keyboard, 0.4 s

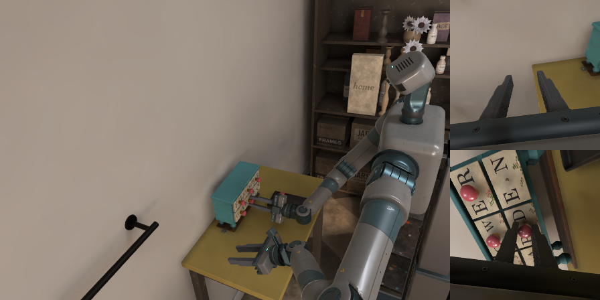R 10 1113 1269, -88 0 48, -23 88 -41, 25. L -67 969 823, -79 43 44, 49 0 87, 48. Base. Camera 1199, -6 53 84, 99 11 0

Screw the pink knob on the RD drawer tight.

R> a1 z17
